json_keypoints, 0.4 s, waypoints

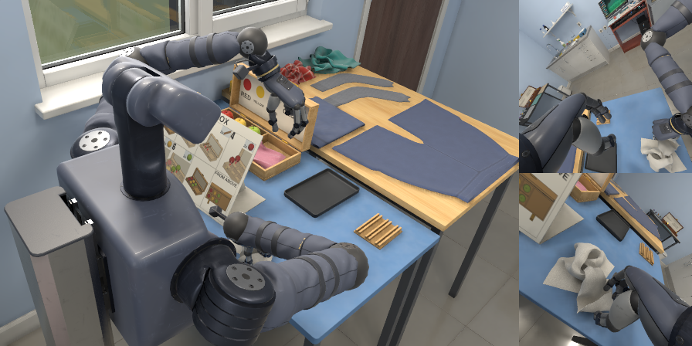R 429 122 21, 0 0 -100, 99 14 0, 26, tips 15 18 124, 15 76 125, 6 43 75, -10 41 66, -22 39 60. L 503 152 404, 0 0 -100, -47 88 0, 28, tips 15 -25 124, 24 -68 126, 7 -68 125, -10 -40 66, -21 -39 60. Base. Camera -243 -606 1061, 53 60 -60, 78 -63 7
{"right": {"points": [429.3, 121.6, 141.2, 406.1, 118.3, 21.2, 451.8, 124.8, 21.1], "thumb": [14.8, 18.4, 124.1], "index": [15.3, 75.7, 125.4], "middle": [6.1, 43.4, 74.7], "ring": [-9.9, 40.5, 66.0], "little": [-21.5, 39.4, 59.5]}, "left": {"points": [502.9, 151.9, 523.6, 492.1, 172.8, 403.5, 514.8, 130.3, 403.7], "thumb": [14.7, -25.2, 124.2], "index": [23.5, -68.2, 125.5], "middle": [6.5, -68.4, 125.5], "ring": [-9.8, -40.4, 65.9], "little": [-21.5, -39.1, 59.6]}, "base": [0.0, 0.0, 0.000]}

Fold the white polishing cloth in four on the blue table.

{"right": {"points": [426.4, 122.8, 146.5, 408.1, 120.2, 26.6, 444.0, 125.3, 26.5], "thumb": [14.8, 25.1, 124.1], "index": [14.6, 67.0, 125.5], "middle": [6.3, 43.5, 74.3], "ring": [-10.0, 40.6, 65.9], "little": [-21.3, 39.4, 59.5]}, "left": {"points": [503.0, 151.2, 523.7, 492.4, 171.9, 403.6, 514.8, 129.7, 403.8], "thumb": [14.8, -25.1, 124.2], "ring": [-9.9, -40.4, 64.8], "little": [-21.5, -39.1, 59.5]}}
